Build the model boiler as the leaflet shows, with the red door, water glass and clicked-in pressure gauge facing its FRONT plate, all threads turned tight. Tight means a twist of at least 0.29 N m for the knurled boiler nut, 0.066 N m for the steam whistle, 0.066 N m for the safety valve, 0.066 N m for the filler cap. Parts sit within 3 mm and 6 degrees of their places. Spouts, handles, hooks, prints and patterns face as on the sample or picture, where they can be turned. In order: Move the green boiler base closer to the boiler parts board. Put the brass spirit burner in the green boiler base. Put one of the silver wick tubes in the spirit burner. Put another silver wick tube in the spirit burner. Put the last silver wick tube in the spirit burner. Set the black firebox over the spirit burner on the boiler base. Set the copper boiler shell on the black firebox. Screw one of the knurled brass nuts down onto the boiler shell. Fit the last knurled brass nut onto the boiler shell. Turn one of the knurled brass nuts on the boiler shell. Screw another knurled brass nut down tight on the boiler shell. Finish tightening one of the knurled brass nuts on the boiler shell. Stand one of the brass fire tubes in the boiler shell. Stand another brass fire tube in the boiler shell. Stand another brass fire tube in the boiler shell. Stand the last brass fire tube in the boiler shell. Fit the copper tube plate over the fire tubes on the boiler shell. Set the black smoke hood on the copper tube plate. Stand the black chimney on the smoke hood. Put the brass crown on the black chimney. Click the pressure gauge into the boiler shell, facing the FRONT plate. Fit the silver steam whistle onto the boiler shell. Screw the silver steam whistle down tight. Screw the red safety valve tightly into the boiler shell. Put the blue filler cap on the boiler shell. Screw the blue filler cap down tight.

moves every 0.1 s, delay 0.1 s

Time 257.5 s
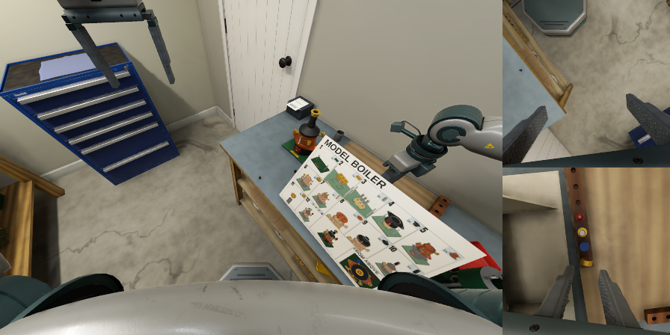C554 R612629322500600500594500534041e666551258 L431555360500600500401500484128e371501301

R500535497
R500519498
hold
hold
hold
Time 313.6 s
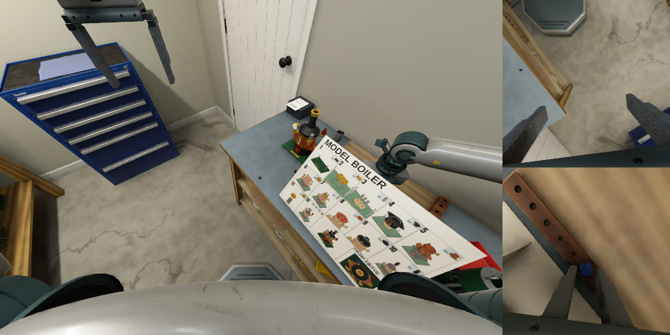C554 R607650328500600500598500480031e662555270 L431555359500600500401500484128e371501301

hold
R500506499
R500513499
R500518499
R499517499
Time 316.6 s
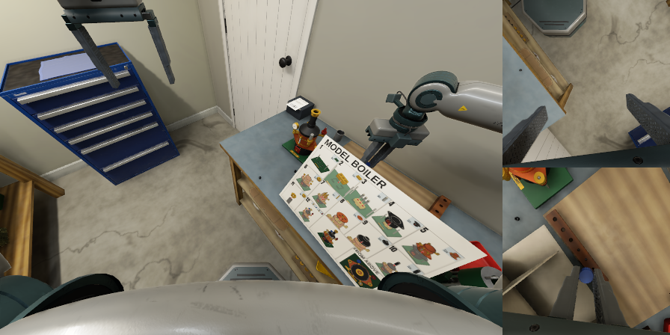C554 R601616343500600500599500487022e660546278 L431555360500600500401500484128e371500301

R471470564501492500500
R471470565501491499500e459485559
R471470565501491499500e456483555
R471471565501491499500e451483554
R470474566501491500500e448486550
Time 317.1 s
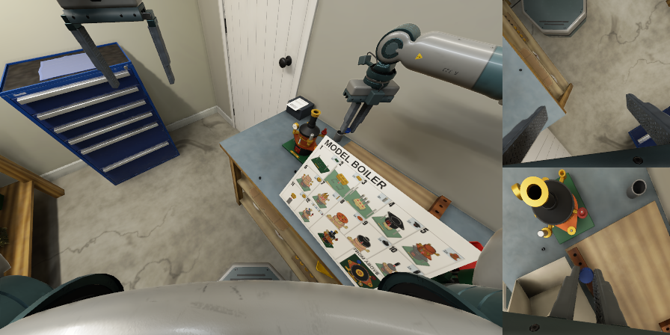C554 R589604370500600499600500499022e643540304 L431555359500600500401500484128e371500300

R470478567502491500500
R471484567502491500500
R472491565502492499500
R477503555501493499500
R482514542502494499500
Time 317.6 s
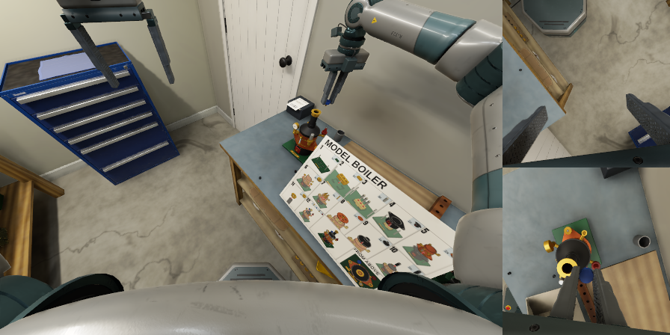C554 R576595401499600499599501513022e617534326 L431555359500600500401500484128e371500300

R490530527
R495543516502498500500
R499555507501499500500
R501558502
R502550500
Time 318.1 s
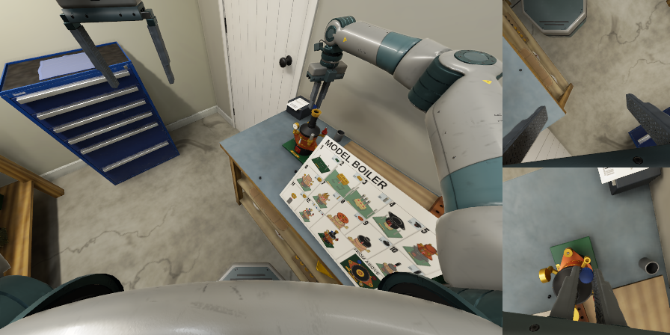C554 R570612414500600500598500519022e603542334 L431555359500600500401500484128e371500300

R501537499
R500520499
hold
hold
hold
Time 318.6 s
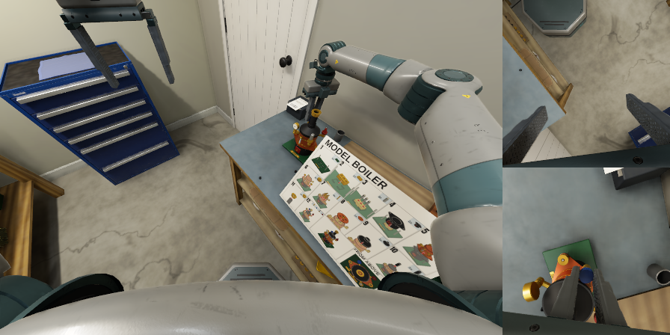C554 R570625414500600500598500519022e602551334 L431555359500600500401500484128e371500300

hold
hold
R501499498
hold
hold
R501499498
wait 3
R500500498
R500502498
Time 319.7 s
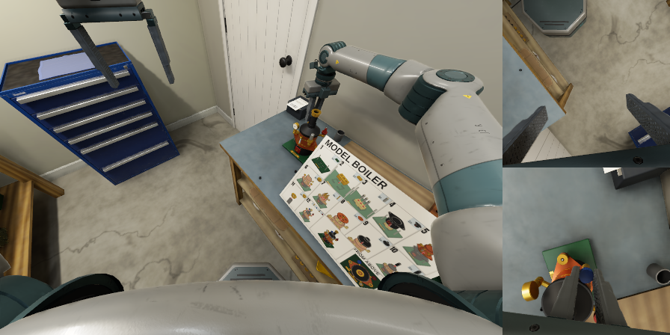C554 R571625414500600500598500519022e603551334 L431555359500600500401500484128e371500300

R500506499
R500508499
R500506499
hold
hold
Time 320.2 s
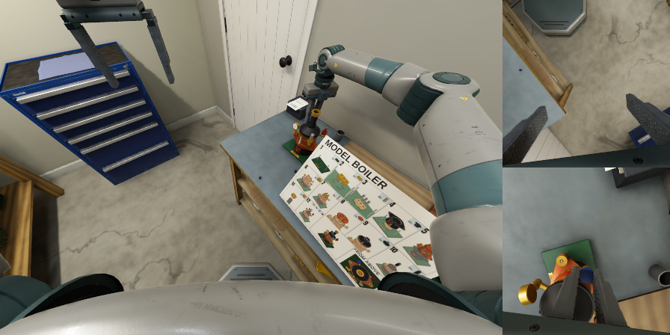C554 R571628414500600500598500519022e603552335 L431555359500600500401500484128e371500300

R500500498500520500490
R500500498500537500510
R500500498500533500504
R500500498500517500500
hold
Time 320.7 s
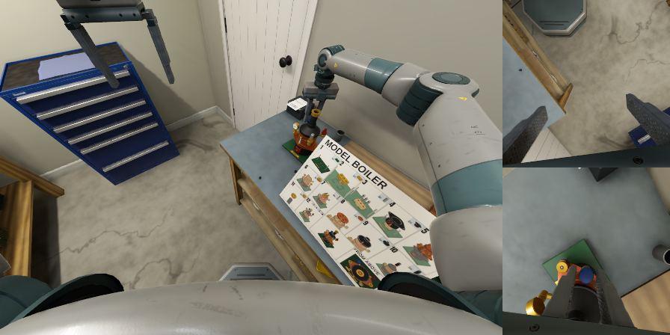C554 R571628414500600500600500492032e602552335 L431555359500600500401500484128e371500300

hold
R498498495
R497498493
R500498493
R504498496
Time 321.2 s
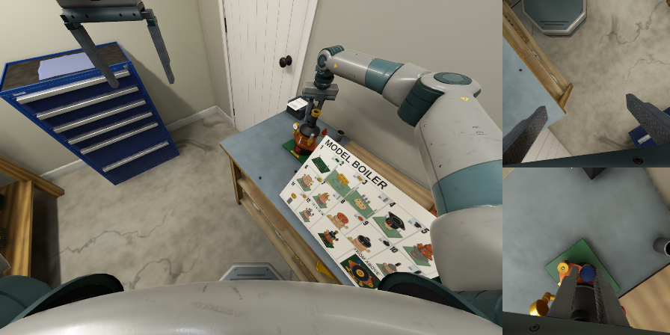C554 R570628413500600500599500483025e603552334 L431555359500600500401500484128e371500300

R506498508
R506499518
R505499516
R503499508
R499499502
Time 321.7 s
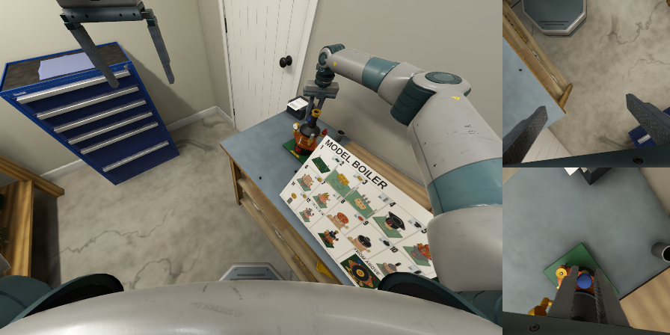C554 R572628417500600499599500484025e599553336 L431555359500600500401500484128e371500300

R496499498
R494499489
R494499480
R495499481
R498499488
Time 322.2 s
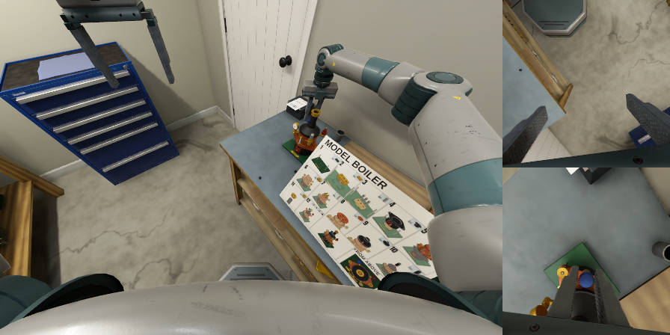C554 R570628416500600500599500483025e601552335 L431555359500600500401500484128e371500300

R501499495
R505499499
R507499509
R507499517
R505499516
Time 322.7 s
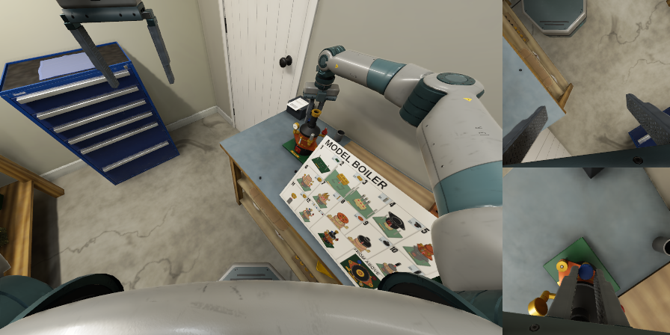C554 R571628413500600500599500484025e604552334 L431555359500600500401500484128e371500300

hold
R499499502
R495498498
R493498489
R494499480
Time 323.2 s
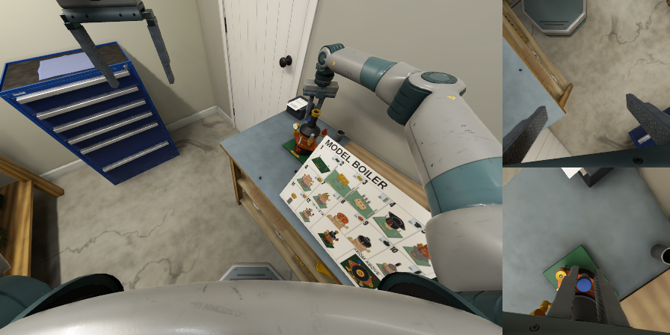C554 R571628417500600500599500483025e598553336 L431555359500600500401500484128e371500300

R496499481
R498499488
R502499495
R505499499
R507499509
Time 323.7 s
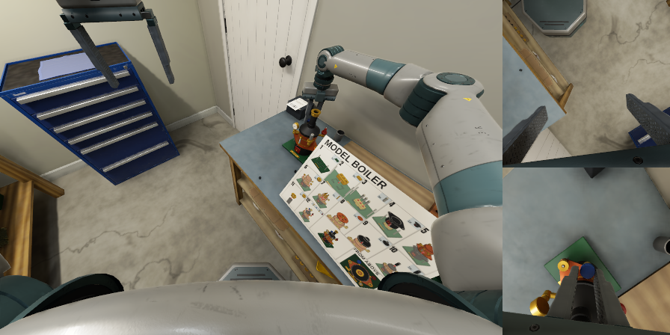C554 R570628412500600500599500484025e604552334 L431555359500600500401500484128e371500300

R506499517
R505499516
hold
R499499502
R495499498
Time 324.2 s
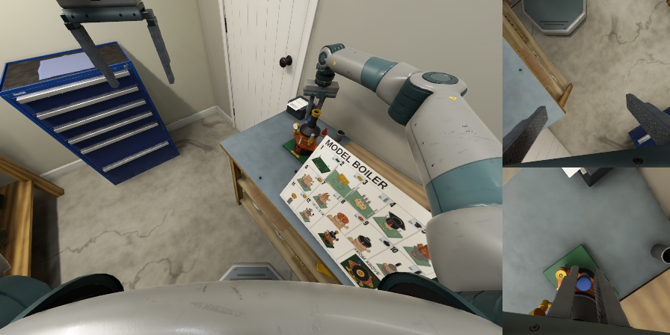C554 R572628417500600499599500483025e599553336 L431555359500600500401500484128e371500300

R493499489
R494499480
R495499481e515495493
R498498488e507497496
R501498494
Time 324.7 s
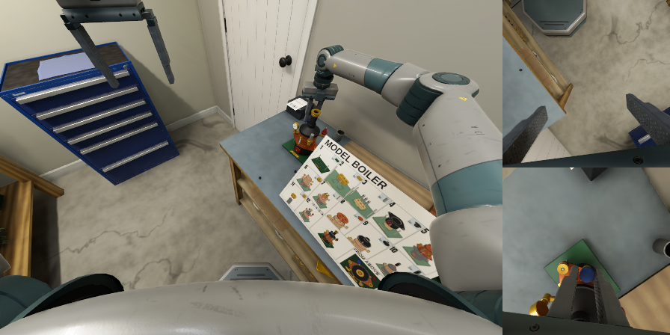C554 R570628413501600500599499484026e603552334 L431555359500600500401500484128e371500300

R505499498
R507499506
R506499513
R505499512
hold
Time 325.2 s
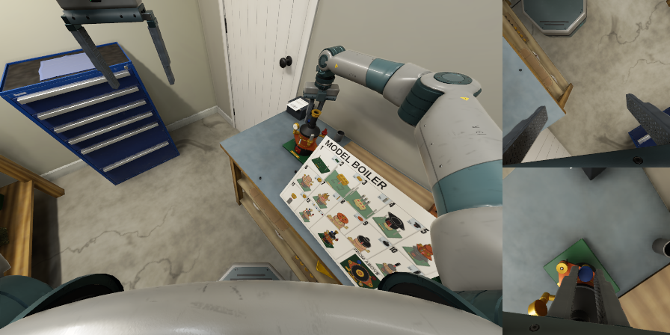C554 R571628414500600500599500484025e602552335 L431555359500600500401500484128e371501300

hold
hold
hold
R503499501
R502500503
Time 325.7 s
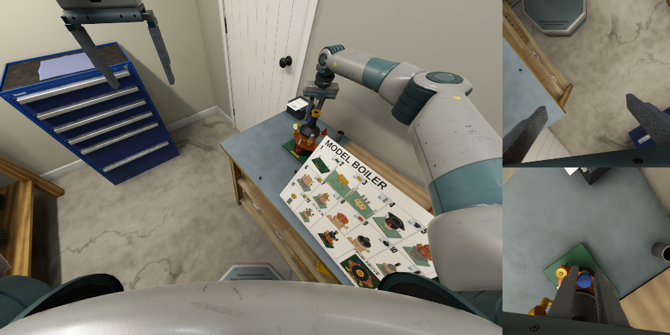C554 R571628416500600500599500484026e600552335 L431555359500600500401500484128e371501300

R500500504
R496500500
R494500489
R494499480
R496499481
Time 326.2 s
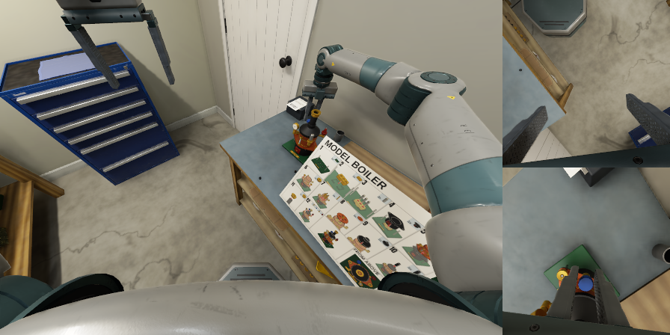C554 R571629417500600500599500483025e599552336 L431555359500600500401500484128e371501300

hold
R502499495
R505499499
R507499508
R506499517
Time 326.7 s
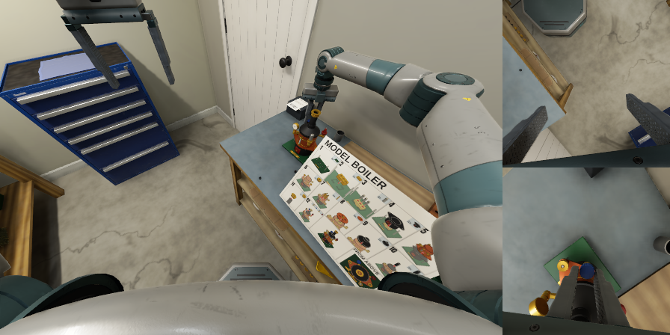C554 R570629412500600500599500484025e604552334 L431555359500600500401500484128e371501300

R505499516
hold
R499499502
R495499498
R493499489
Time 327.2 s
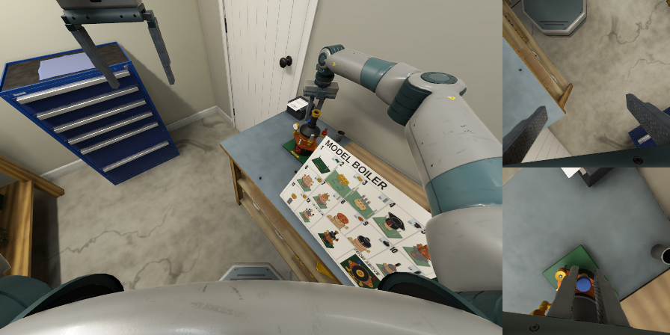C554 R572629417500600500599500483025e598553336 L431555359500600500401500484128e371501300

R494498480
R495498481
R498498488
R501499494
R505499499
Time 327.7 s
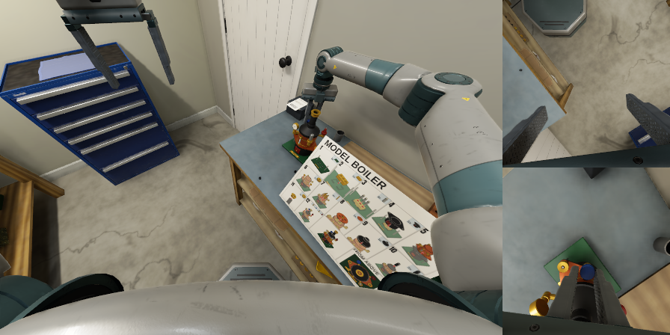C554 R570629413501600500599499484025e604552334 L431555359500600500401500484128e371501300

R507499509
R507499518
R505499516
hold
R499499501
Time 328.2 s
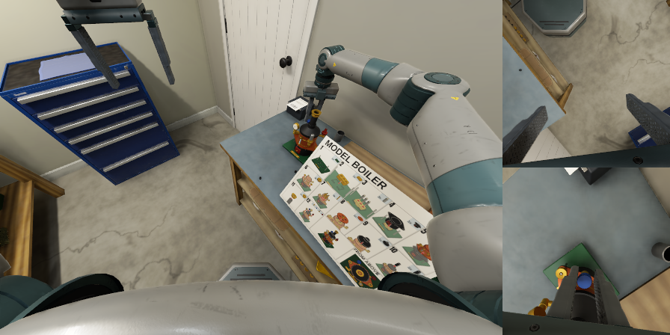C554 R572629417500600499599500484025e599553336 L431555359500600500401500484128e371501300

R495499498
R493499489
R494499480
R495499481
R497499487
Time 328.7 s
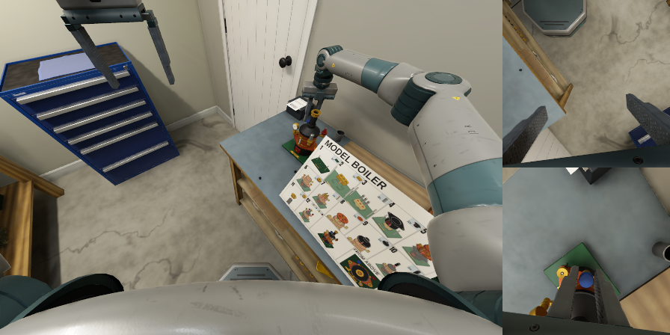C554 R570629415501600500599499483026e601552335 L431555359500600500401500484128e371501300

R501498494
R505498498
R507499509
R507499518
R505499517
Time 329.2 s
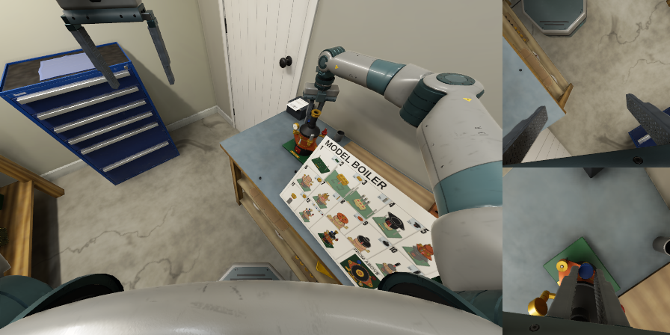C554 R571629412500600500599500484026e604552334 L431555359500600500401500484128e371501300

hold
R499499502
R495499498
R493499488
R494499480
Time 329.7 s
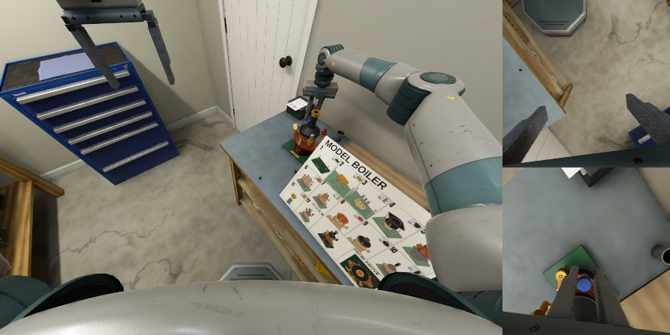C554 R571629417500600500599500483025e598553336 L431555359500600500401500484128e371501300

R495499480
R497499487
R501499494
R504499498
R506499506
